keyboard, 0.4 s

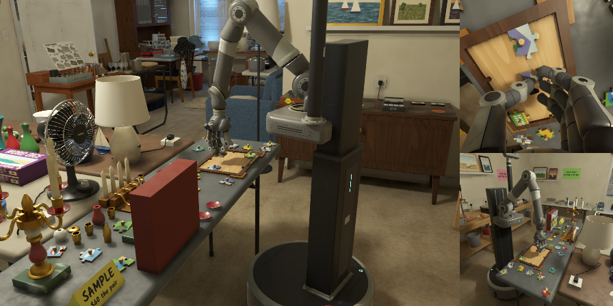R -57 645 1840, 0 100 0, -72 0 69, 8, tips 0 -16 175, 30 13 178, 0 16 178, -30 13 178. Base. Camera 722, -1 34 94, 100 2 0

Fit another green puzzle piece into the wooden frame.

> a7 f21 s24 e1 x8
